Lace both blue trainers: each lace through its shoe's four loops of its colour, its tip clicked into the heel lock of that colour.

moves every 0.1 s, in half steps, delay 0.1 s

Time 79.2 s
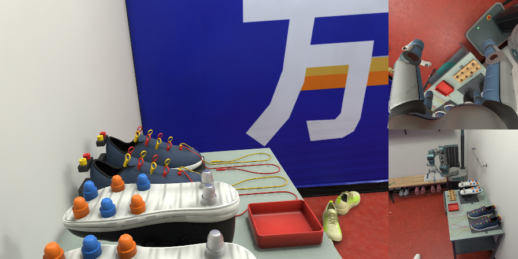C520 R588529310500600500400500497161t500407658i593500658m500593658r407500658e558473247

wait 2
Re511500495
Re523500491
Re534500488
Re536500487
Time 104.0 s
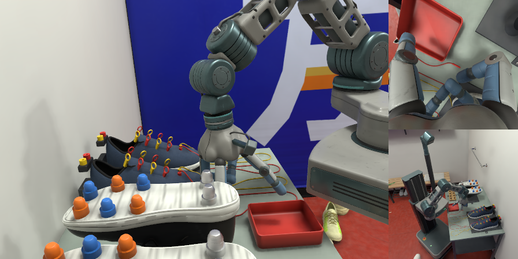C520 R514593395512599497404512527083t500390649i521500625m500492617r479500625e557483422

R515552496m500494495
R510550497m500495494
R508546499m500495494
R504538499m500495493
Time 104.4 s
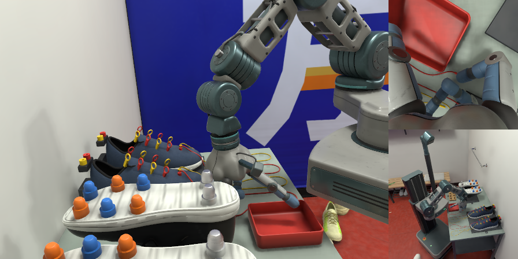C520 R517604394512599497405512527092t500374636i521500625m500485610r479500625e555488420

R500528500m500495494
R500518500m500495493
R500510500m500495493
Rm500496494
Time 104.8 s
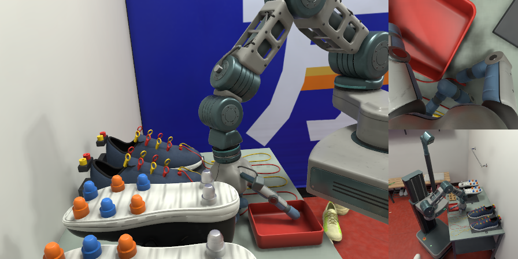C520 R518610394512599497404512527086t500374636i521500625m500479602r479500625e552491418

Rm500497495
R500500500m500499499
hold
Ri495500502m500501502r505500502
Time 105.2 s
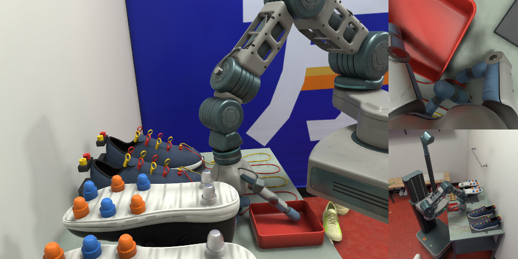C520 R518611394512599497404512527083t500374636i521500625m500475597r479500625e552492418

hold
Ri495500502r505500502
Ri495500502r505500502
Ri495500502r505500502
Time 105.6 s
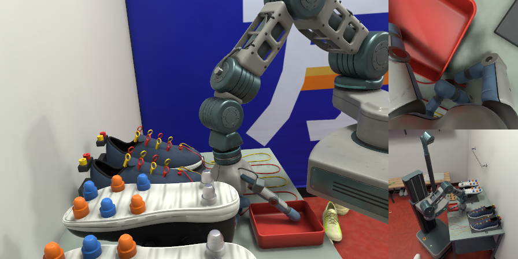C520 R518611394512599497404512527083t500374636i516500627m500476598r484500627e552492418

Ri495500501r505500501
Ri494500500r506500500
Ri494500499r506500500
Ri494500498r506500498
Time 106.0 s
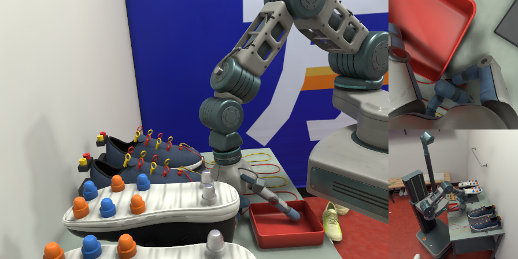C520 R518611394512599497404512527083t500374636i510500628m500476598r490500628e552492418

Ri493500497r507500497
Ri493500496r507500495
hold
hold
R496492503
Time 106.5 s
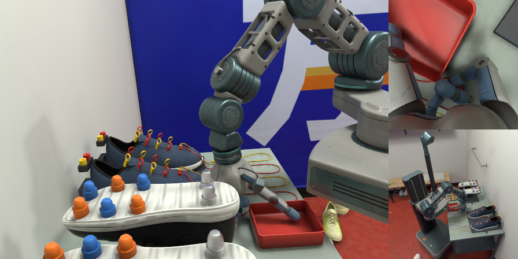C520 R518611394512599497404512527083t500374636i507500629m500476598r493500629e552492418

R489482505
R479466507
R471454508
R466442512500498498500
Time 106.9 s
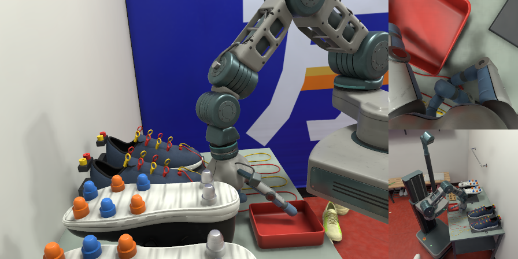C520 R515607395512599497404512527083t500374636i507500629m500476598r493500629e552490420

R466436516502492500500
R469428522504480503500e518474515
R472422529505466505500
R461426533507452507500
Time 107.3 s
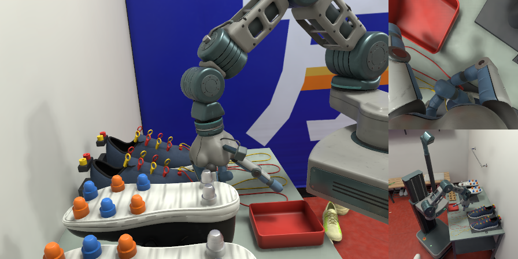C520 R508593398511599498403511520083t500374636i507500629m500476598r493500629e554485423

R443440533509444507500
R424460528509442509500
R414476525507444511500
R428492527505454509500
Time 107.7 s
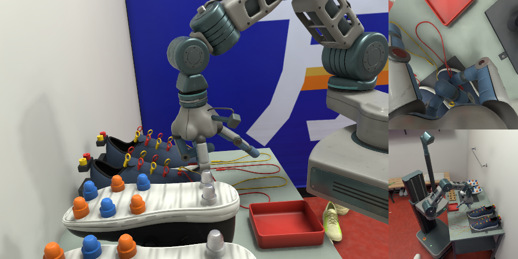C520 R497580405504600506402505482083t500374636i507500629m500476598r493500629e553481424

R454506528505466507500
R484520530503482506500
R508530533501492504500
R516534534
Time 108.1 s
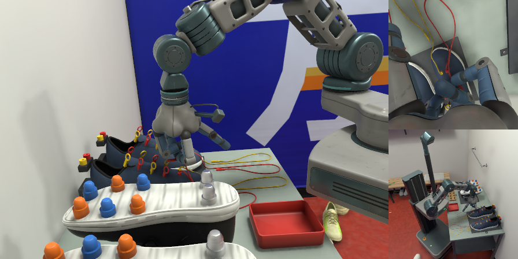C520 R486581411498600509409502458083t500374636i507500629m500476598r493500629e549483425

R514532532
R509524525
R506514517
R503506508
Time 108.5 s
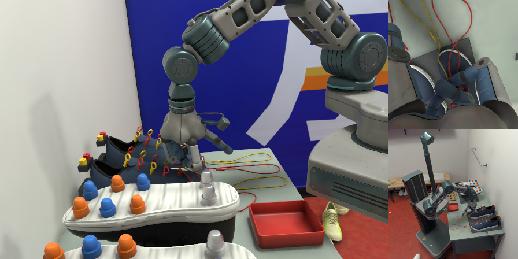C520 R488587418497600509410501457083t500374636i507500629m500476598r493500629e550484427

hold
hold
hold
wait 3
R494500499503496496500i496500497r504500496
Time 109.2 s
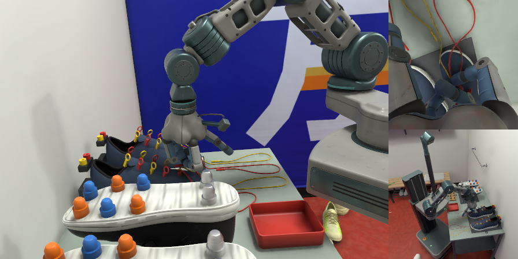C520 R489588419497600509410501457083t500374636i507500629m500476598r493500629e550484428

R486500498507492493500
R480502497509490491500e468524482
R477502493509490491500
R481500491
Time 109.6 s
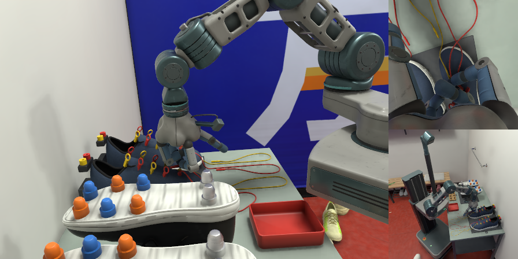C520 R486588418501599514413508452083t500374636i507500629m500476598r492500629e546486426

R483500492502496500500i498500498r503500498
R487498494501490506500
R488496496500480512500
R488496498500468518500
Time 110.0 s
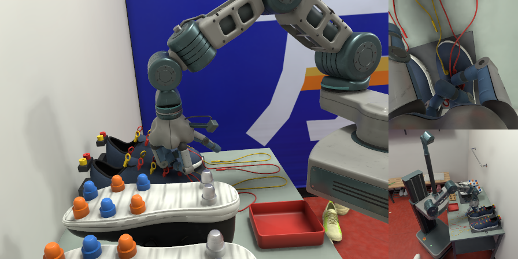C520 R482588417499599515416507446083t500374636i507500629m500476598r493500629e542488423

R490496501499458524500
R492496499497458526500
R492498497493464523500
R491500495487478519500
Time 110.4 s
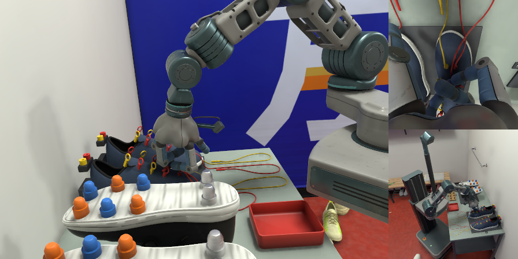C520 R479587416479597510435494425084t500374636i508500629m500476598r493500629e550484425

R491502493486490516500
R493504495486496512500
R494506497489498509500
R496508501
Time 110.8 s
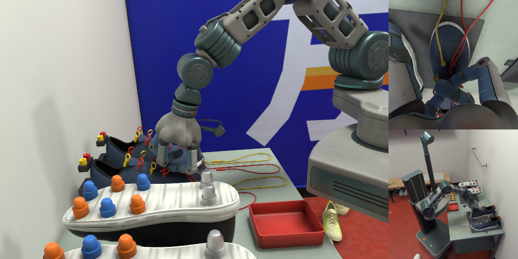C520 R477588415468595499442480421084t500374636i508500629m500476598r493500629e554483429

R498508502496500501500
hold
R500506502498500500500i498500498
hold
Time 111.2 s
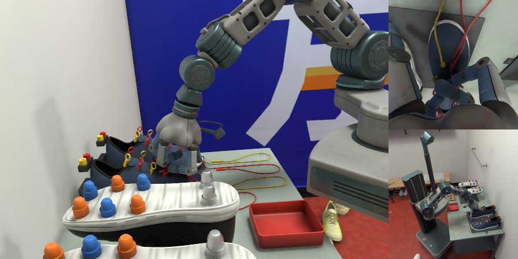C520 R477589415466594497443477421084t500374636i508500629m500476598r493500629e555484430

hold
Ri504500503r500500501
Ri502500500r500500501
Rr500500501
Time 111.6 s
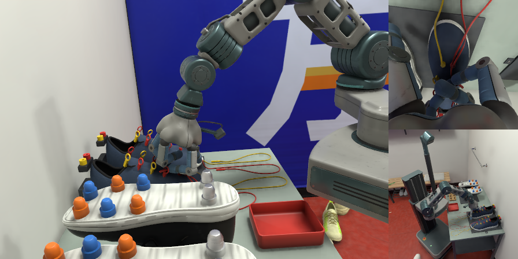C520 R477589415465594497443476421084t500374636i509500630m500476598r493500629e555483430

Ri504500503r499500500
Rr499500500
Ri504500503r500500501
Ri504500503r500500501
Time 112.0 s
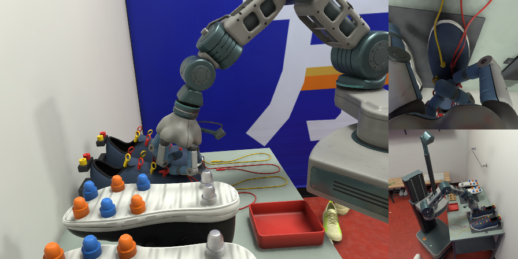C520 R477589415465594497443476421084t500374636i513500633m500476598r493500628e555484430

Ri504500503
Ri504500503
Ri504500503
Ri504500503
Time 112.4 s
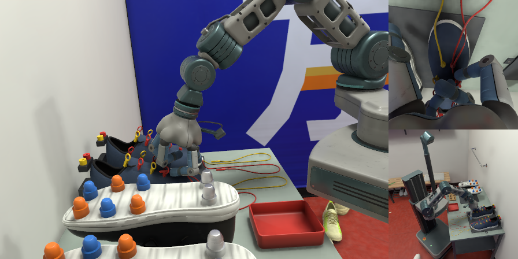C520 R477589415465594497443476421084t500374636i517500636m500476598r493500629e555483430

Ri504500503
Ri504500503
Ri504500503
Ri504500502
R500504502i512500506
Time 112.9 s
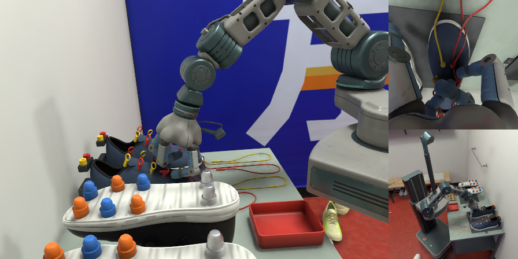C520 R477589415465594497443476421084t500374636i523500640m500476598r493500629e555484430

R499504504i512500505
R499502504i512500505
R499500506i513500504
R499494508i513500504
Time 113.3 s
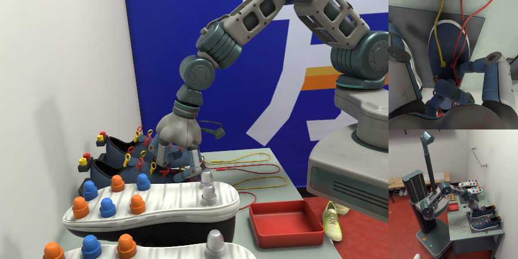C520 R477589415466594496443476421084t500374636i534500645m500476598r493500628e555483430

R503482504502502500500i513500503
R510472497507504507500i513500503
R518466488520508517500i507500503
R521464481533514527500i501500503
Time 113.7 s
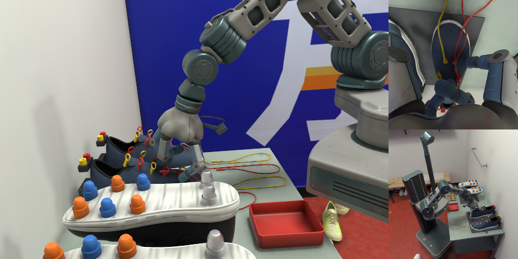C520 R478584416463593501442477422084t500374636i550500649m500476598r493500629e557481430

R522468471542518534500i498500503
R521474466549520541500i499500503e501506397
R515482464553520541500i501500502e472528375
R505488462549516539500i502500502e459544368
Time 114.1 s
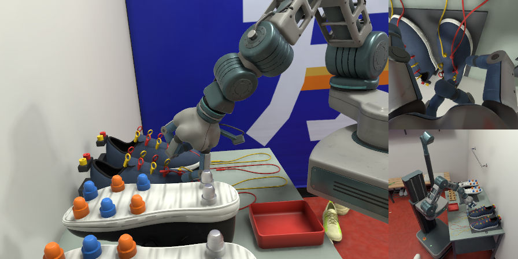C520 R482578411443575533437486424084t500374636i550500653m500476598r493500629e563479415

R502494470538512531500i503500502e466548389
R501496480525508522500i503500502e476542420
Ri504500502e485524458
R501500496506502503500i504500502
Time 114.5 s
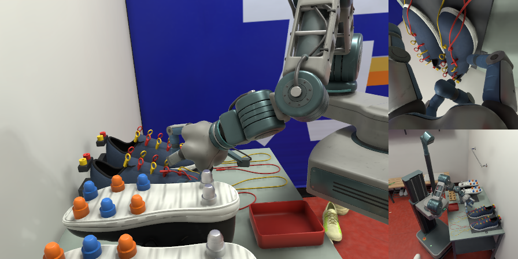C520 R482576406434554552434491426084t500374636i553500655m500476598r493500629e557487393

Ri504500502
Ri504500502
Rt500521516i483500491m500513512r487500496
Rt500563531i463500467m500537524
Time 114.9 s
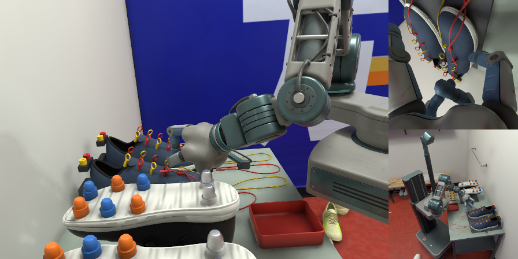C520 R482576406434553554433492426083t500375637i558500657m500477599r493500629e556489391

Rt500603525m500542526
Rt500595507m500531515r495500498
Rm500515504
Rt500525493m500506500
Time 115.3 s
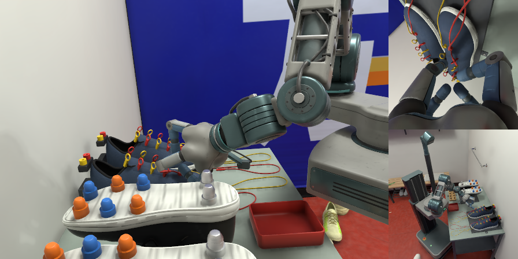C520 R482576406434552553433492426017t500480665i522500626m500516624r480500625e556489391

Rt500512496m500503500
Rt500509496
hold
Rt500492501m500495502
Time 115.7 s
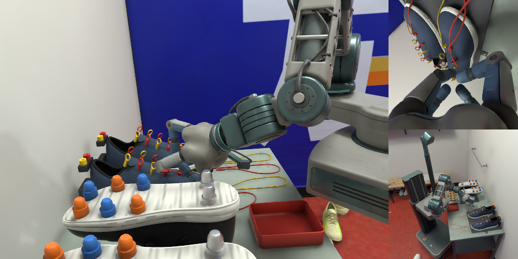C520 R482576406434552554433492426003t500499658i521500624m500520624r480500625e556489391

Rt500492501
Rt500492500m500495502
Rt500473508m500495502
Rt500473508m500495501
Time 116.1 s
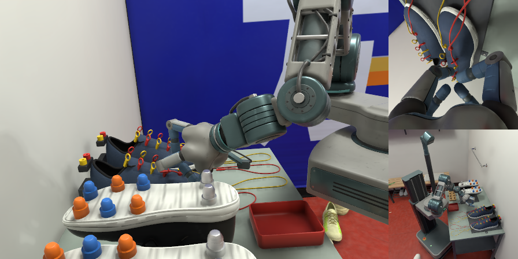C520 R482576406434552554433492426006t500490659i521500624m500515626r480500625e556489391

Rt500473507m500495501
Rt500472503m500494500
Rt500472501m500494499
Rt500472498m500494498
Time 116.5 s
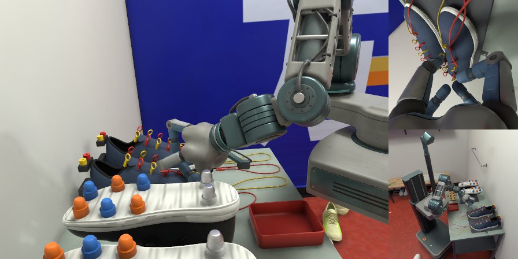C520 R482576406434553554433492426038t500452668i521500624m500509628r480500625e556489391

Rt500475496m500493497
Rt500477495m500493496
Rt500478493m500493496
Rt500482493m500493495
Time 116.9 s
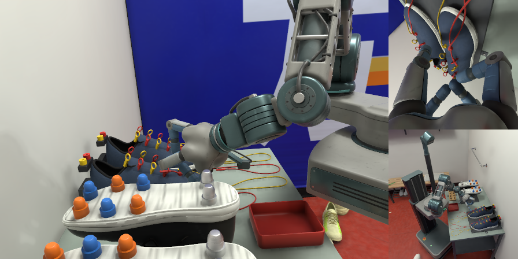C520 R482576406434553554433492426063t500419664i521500624m500501624r480500625e556489391

R500502502498500500500t500485493m500493495
R496504503493502495500t500483491m500494495e492486511
R491508507485506490500t500483490m500494494
R487514510472512482500t500483489m500494494
